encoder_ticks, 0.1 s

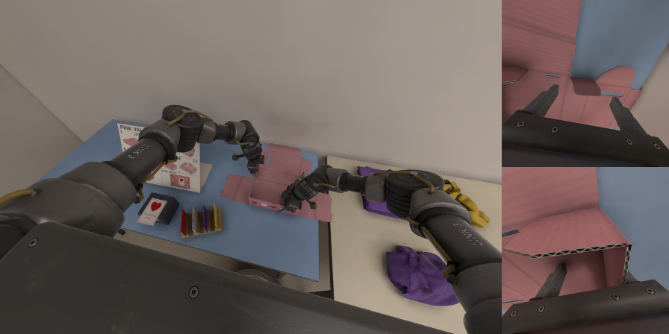R joints 66 13 -111 73 -39 -6 58, 507 -49 16, 4 34 -94, -100 3 -3, 73. L joints 77 9 -114 61 -47 -11 55, 651 109 91, 31 -8 -95, 95 3 31, 95. Torso joints 827. Base. Camera 117 17 776, 60 14 -79, 23 -97 0
2799,2200,781,2875,1601,1984,2703,73,2921,2148,751,2741,1516,1920,2672,95,827,0,0,2048

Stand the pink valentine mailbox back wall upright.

2790,2182,777,2823,1597,2025,2689,74,2884,2110,729,2633,1550,1962,2607,95,826,0,0,2048
